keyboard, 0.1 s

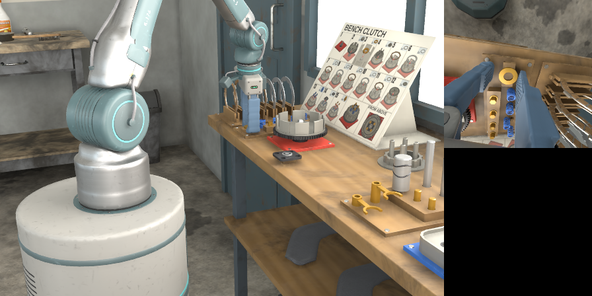R 62 420 1492, -1 99 14, -19 -14 97, 45. Base. Camera 437, -1 31 95, 100 3 0

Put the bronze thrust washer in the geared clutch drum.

-
